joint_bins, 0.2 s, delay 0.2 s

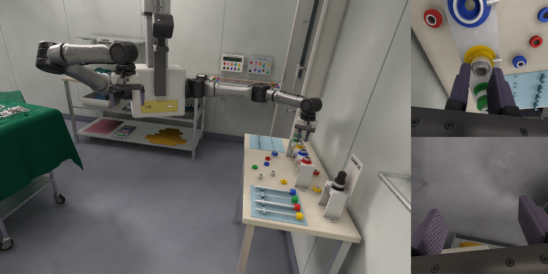R joints 128 38 -104 98 -59 96 -122, 485 -182 1184, 0 0 -100, 0 -100 0, 94. L joints 92 67 -87 58 88 -95 -58, 528 654 978, 0 0 -100, -75 -67 0, 25. Torso joints 258. Base. Camera 1377 -204 1464, -84 33 -43, 33 94 7

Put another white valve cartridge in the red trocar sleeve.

128 128 128 128 128 128 128 255 128 128 128 128 128 128 128 103 128 128 128 128
